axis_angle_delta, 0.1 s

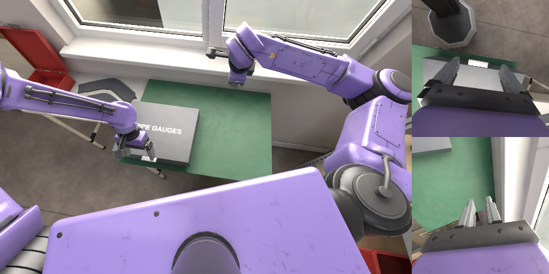R 508 -201 324, 38 -14 -91, 86 -31 41, 26. L 344 206 169, -27 10 -96, 35 94 0, 90. Base. Head -11 66. Camera 108 -12 762, 40 -8 -91, -20 -98 0

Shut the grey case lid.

right position: 0.1 0.0 0.0
left position: 0.0 0.0 0.6; rotation: 0.25 0.97 0.06 0.4
base: 0.0 0.0 0.0
